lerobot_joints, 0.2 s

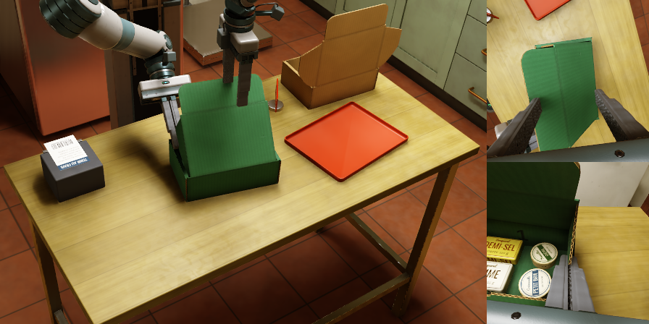R joints 91 14 -140 130 -164 96 143, 572 -118 101, 82 -6 -57, -8 -100 -1, 2. L joints 111 12 -115 91 111 -71 -23, 612 9 259, 0 0 -100, 100 -6 0, 86. Torso joints 766. Base. Camera 1762 -539 1148, -67 34 -66, 41 91 6
{"right_j1.pos": 91.5, "right_j2.pos": 14.2, "right_j3.pos": -139.8, "right_j4.pos": 129.9, "right_j5.pos": -164.1, "right_j6.pos": 95.6, "right_j7.pos": 143.4, "right_grip.pos": 1, "left_j1.pos": 111.1, "left_j2.pos": 12.4, "left_j3.pos": -115.0, "left_j4.pos": 91.4, "left_j5.pos": 111.1, "left_j6.pos": -70.5, "left_j7.pos": -22.8, "left_grip.pos": 67, "t1.pos": 766.1, "forward.pos": 0.0, "left.pos": 0.0, "turn_left.pos": 0.0}

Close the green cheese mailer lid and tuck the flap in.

{"right_j1.pos": 91.6, "right_j2.pos": 14.4, "right_j3.pos": -139.5, "right_j4.pos": 129.8, "right_j5.pos": -163.4, "right_j6.pos": 95.1, "right_j7.pos": 143.4, "right_grip.pos": 1, "left_j1.pos": 110.6, "left_j2.pos": 12.6, "left_j3.pos": -115.1, "left_j4.pos": 92.3, "left_j5.pos": 111.1, "left_j6.pos": -70.2, "left_j7.pos": -22.3, "left_grip.pos": 67, "t1.pos": 766.0, "forward.pos": 0.0, "left.pos": 0.0, "turn_left.pos": 0.0}
